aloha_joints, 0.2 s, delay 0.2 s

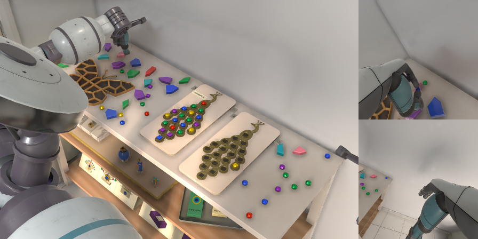R joints -22 112 44 113 73 -52 51, 719 -381 264, 0 0 -100, 100 0 0, 119, tips 21 -14 152, 30 130 154, 6 130 155. L joints 63 59 -29 71 28 -76 81, 768 768 47, 14 -2 -99, -22 -97 -1, 1, tips 24 -41 134, 27 -70 136, 9 -55 80. Torso joints 448. Base. Camera 2 -543 1083, 45 56 -69, 77 -64 -1
[1.102, 1.031, -0.511, 1.239, 0.487, -1.334, 1.410, 0.01, 0.024, -0.041, 0.134, 0.027, -0.070, 0.136, 0.009, -0.055, 0.080, -0.388, 1.962, 0.775, 1.974, 1.270, -0.900, 0.888, 1.00, 0.021, -0.014, 0.152, 0.030, 0.130, 0.154, 0.006, 0.130, 0.155, 0.448, 0.000, 0.000, 0.000]

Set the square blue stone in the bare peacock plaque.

[0.973, 1.102, -0.504, 1.529, 0.546, -1.366, 1.464, 0.00, 0.024, -0.047, 0.131, 0.028, -0.064, 0.133, 0.009, -0.055, 0.080, -0.385, 1.962, 0.776, 1.975, 1.270, -0.903, 0.888, 1.00, 0.021, -0.014, 0.152, 0.030, 0.130, 0.154, 0.006, 0.130, 0.155, 0.447, 0.000, 0.000, 0.000]
